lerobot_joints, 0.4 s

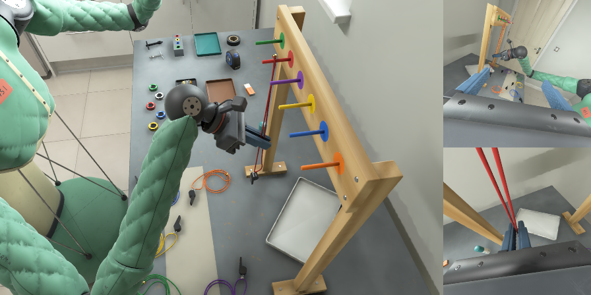R joints 51 36 -37 121 -156 94 47, 829 -199 262, 83 -3 -56, -3 -100 1, 7. L joints 43 48 -10 126 -67 62 -9, 618 191 440, 18 -97 -15, -96 -20 18, 110. Torso joints 579. Camera 730 -652 833, 0 61 -79, 100 -1 -1
{"right_j1.pos": 51.4, "right_j2.pos": 36.3, "right_j3.pos": -37.2, "right_j4.pos": 120.7, "right_j5.pos": -156.5, "right_j6.pos": 93.7, "right_j7.pos": 46.9, "right_grip.pos": 6, "left_j1.pos": 42.7, "left_j2.pos": 47.5, "left_j3.pos": -9.9, "left_j4.pos": 126.3, "left_j5.pos": -66.6, "left_j6.pos": 62.2, "left_j7.pos": -8.6, "left_grip.pos": 100, "t1.pos": 579.3}

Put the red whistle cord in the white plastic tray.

{"right_j1.pos": 51.3, "right_j2.pos": 36.4, "right_j3.pos": -37.1, "right_j4.pos": 121.1, "right_j5.pos": -156.4, "right_j6.pos": 93.9, "right_j7.pos": 47.0, "right_grip.pos": 0, "left_j1.pos": 42.7, "left_j2.pos": 47.5, "left_j3.pos": -9.9, "left_j4.pos": 126.3, "left_j5.pos": -66.6, "left_j6.pos": 62.2, "left_j7.pos": -8.5, "left_grip.pos": 100, "t1.pos": 579.3}
